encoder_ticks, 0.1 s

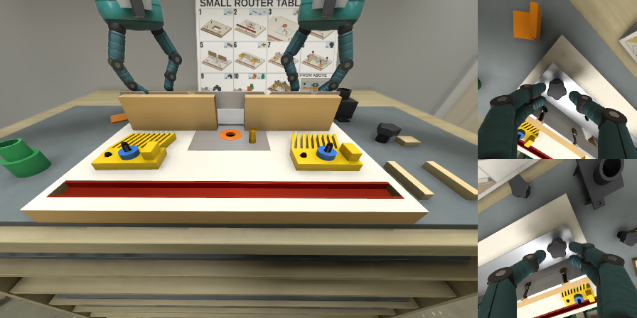R joints 91 51 -59 94 -96 96 -5, 526 -140 99, 1 0 -100, -41 -91 0, 34, tips 0 -26 145, 12 25 146, -12 25 147. L joints 99 58 -74 94 -89 87 7, 529 167 100, 1 2 -100, 63 -78 -1, 34, tips 0 27 145, 12 -25 146, -12 -25 146. Torso joints 432. Base. Head 0 38. Camera 189 0 180, 79 0 -62, 0 -100 0
3083,2631,1372,3113,952,3145,1989,34,0,-26,145,12,25,146,-12,25,147,3179,2705,1209,3118,1038,3042,2127,34,0,27,145,12,-25,146,-12,-25,146,432,0,0,2048,2047,2481

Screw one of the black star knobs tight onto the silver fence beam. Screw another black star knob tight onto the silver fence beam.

3091,2636,1360,3116,958,3137,1654,35,0,-26,145,12,25,146,-12,25,147,3182,2707,1206,3118,1042,3037,2460,35,0,27,145,12,-25,147,-12,-25,146,432,0,0,2048,2047,2481
